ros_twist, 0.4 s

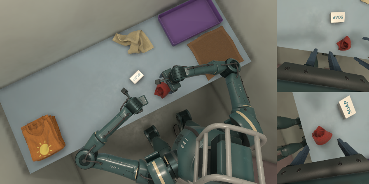R 406 -38 928, 0 15 -99, 100 4 1, 95. L 377 156 979, 8 -13 -99, 1 -99 13, 36. Base. Camera 302 196 2061, 12 -6 -99, -44 -90 0

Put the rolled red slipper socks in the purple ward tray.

right_twist: {linear: {x: 0.000, y: -0.003, z: 0.000}, angular: {x: 0.01, y: 0.00, z: 0.01}}
right_gripper: {position: 0.110}
left_twist: {linear: {x: 0.000, y: 0.000, z: 0.000}, angular: {x: 0.01, y: 0.00, z: 0.00}}
left_gripper: {position: 0.036}
cmd_vel: {linear: {x: 0.000, y: 0.000}, angular: {z: 0.000}}
